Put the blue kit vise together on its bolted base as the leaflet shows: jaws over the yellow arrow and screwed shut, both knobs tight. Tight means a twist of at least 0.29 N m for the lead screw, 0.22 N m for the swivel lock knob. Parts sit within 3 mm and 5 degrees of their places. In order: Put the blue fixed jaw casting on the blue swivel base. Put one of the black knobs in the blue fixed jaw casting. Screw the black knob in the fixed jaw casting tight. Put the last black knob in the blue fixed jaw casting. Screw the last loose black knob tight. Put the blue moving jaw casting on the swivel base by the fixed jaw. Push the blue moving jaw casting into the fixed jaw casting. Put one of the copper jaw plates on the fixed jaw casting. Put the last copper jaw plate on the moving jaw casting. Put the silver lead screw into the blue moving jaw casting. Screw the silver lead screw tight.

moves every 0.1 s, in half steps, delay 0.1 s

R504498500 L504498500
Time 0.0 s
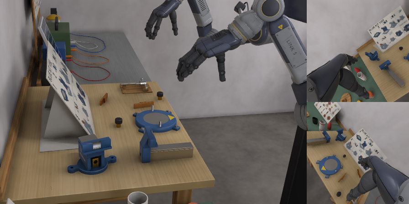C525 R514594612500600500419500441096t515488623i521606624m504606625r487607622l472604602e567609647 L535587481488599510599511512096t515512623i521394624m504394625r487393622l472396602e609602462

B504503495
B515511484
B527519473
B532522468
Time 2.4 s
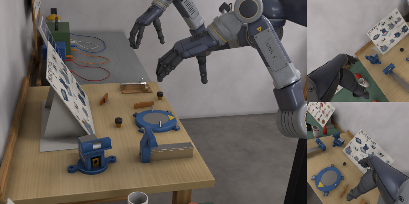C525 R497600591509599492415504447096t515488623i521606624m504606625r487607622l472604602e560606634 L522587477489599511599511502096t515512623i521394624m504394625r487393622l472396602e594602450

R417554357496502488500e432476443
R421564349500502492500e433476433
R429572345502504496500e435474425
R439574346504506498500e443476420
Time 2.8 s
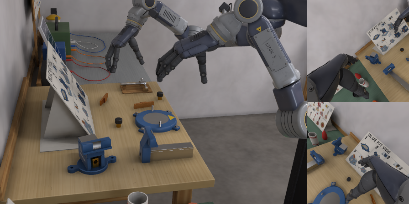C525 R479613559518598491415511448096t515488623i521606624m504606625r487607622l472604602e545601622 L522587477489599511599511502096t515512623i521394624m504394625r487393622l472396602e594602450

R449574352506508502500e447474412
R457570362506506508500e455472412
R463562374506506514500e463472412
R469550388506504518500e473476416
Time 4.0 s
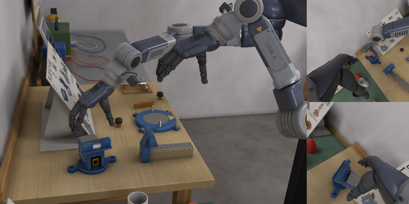C525 R459639501498600499411498454096t515488623i521606624m504606625r487607622l472604602e528587579 L522587477489599511599511502096t515512623i521394624m504394625r487393622l472396602e594602450

hold
hold
hold
R506498498
hold
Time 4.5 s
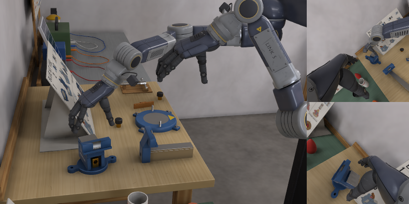C525 R459638501498600499411498454096t515488623i521606624m504606625r487607622l472604602e528587579 L522587477489599511599511502096t515512623i521394624m504394625r487393622l472396602e594602450

hold
R496502488500500498500
R492506478502498496500
R496504482
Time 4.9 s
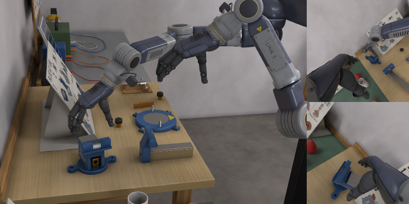C525 R458639499499600499411499454096t515488623i521606624m504606625r487607622l472604602e528587577 L522587477489599511599511502096t515512623i521394624m504394625r487393622l472396602e594602450

hold
hold
hold
hold
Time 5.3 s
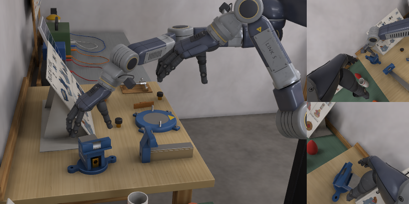C525 R458640497500600500412500453096t515488623i521606624m504606625r487607622l472604602e528587573 L522587477489599511599511502096t515512623i521394624m504394625r487393622l472396602e594602450

hold
R502518500500502500500t500504501i500496501m500496500r500496500l500497502
R502538502m500495500r500495500
R502548502i500494501m500495500r500495500l500497502
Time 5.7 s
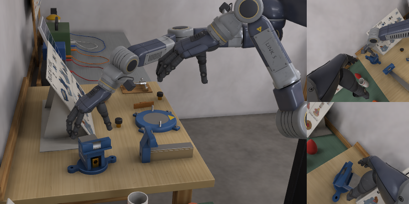C525 R458642497500600500411500454096t515490624i521603625m504604625r488604622l472603603e528588573 L522587477489599511599511502096t515512623i521394624m504394625r487393622l472396602e594602450

R502548502t500507500i500494500m500495500r500495500l500496502
R504546500t500506500i500495500m500495500r500495500e504518490
R504538500t500506500i500496500m500495500r500495500l500497501
R504530500t500506500i500495500m500495500r500495500l500499501
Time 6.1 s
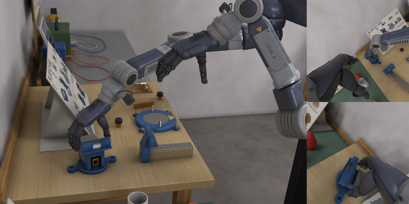C525 R457653498500600500411500454085t515497624i521596625m504598625r488598622l472598605e529593572 L522587477489599511599511502096t515512623i521394624m504394625r487393622l472396602e594602450

R504522500t500506500i500495500m500495500r500495500
R504512500t500506500i500496500m500495500r500495500l501494503
Rt500506500i500495500m500495500r500495500l500499500
R502498502t500506500i500495500m500495500r500495500l500498501
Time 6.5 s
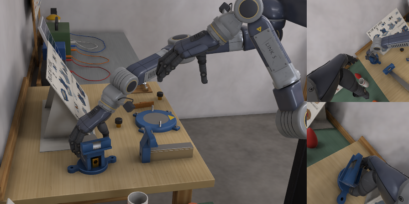C525 R458658498500600500411500454072t515504624i521591625m504592625r488592622l472595607e530596572 L522587477489599511599511502096t515512623i521394624m504394625r487393622l472396602e594602450

Rt500505500i500495500m500495500r500495500l500497501
Rt500505500i500495500m500495500r500495500l500488502
Rt500505500i500495500m500495500r500495500l500497501
Rt500505500i500495500m500495500r500495500l500494501
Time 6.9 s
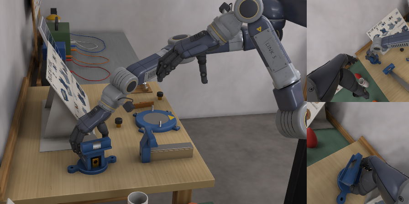C525 R457658498500600500411500454059t515510624i521584625m504586625r488585622l472587609e530596572 L522587477489599511599511502096t515512623i521394624m504394625r487393622l472396602e594602450

Rt500504500i500495500m500495500r500495500l500494500
Rt500499500i500495500m500495500r500495500l500494500
Ri501500500m500495500r500495500l500496500
Rt500507500i500497500m500499500r500499500l500496500
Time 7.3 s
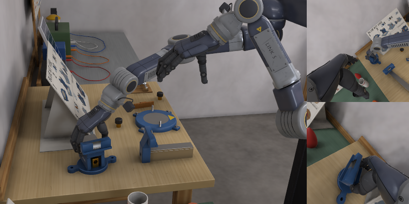C525 R457658498500600500411500454054t515511624i521580626m504580625r488580622l472582609e530596572 L522587477489599511599511502096t515512623i521394624m504394625r487393622l472396602e594602450

Rt501524497i500490499m500496499r500498500
Rt503537491i499482497m500493498r500496499
Rt503539489i499480496m500490497r500495499l500497500
Rt503539488i499478495m500488497
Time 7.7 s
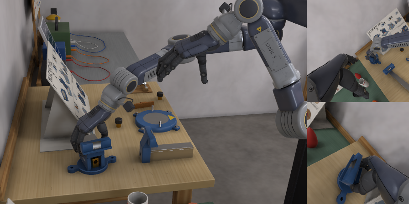C525 R458658498500600500411500454050t515515624i521579625m504580625r487580622l472579609e530596572 L522587477489599511599511502096t515512623i521394624m504394625r487393622l472396602e594602450

hold
hold
Rl501496500
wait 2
R504492500
R504488500
R502484500
R504482500
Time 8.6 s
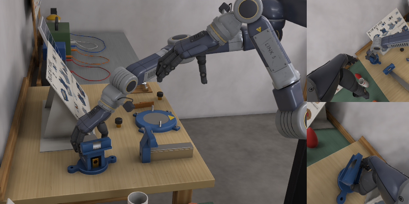C525 R458658498501600500412501453050t515514624i521579625m504580625r487580621l472579609e530596572 L521587477489599511599511502096t515512623i521394624m504394625r487393622l472396602e594602450

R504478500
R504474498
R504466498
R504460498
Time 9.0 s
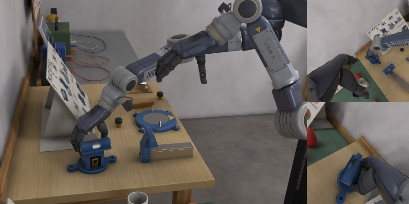C525 R457657498501600501411501454050t517514624i520579625m504579625r487579621l473577609e530595572 L521587477489599511599511502096t515512623i521394624m504394625r487393622l472396602e594602450

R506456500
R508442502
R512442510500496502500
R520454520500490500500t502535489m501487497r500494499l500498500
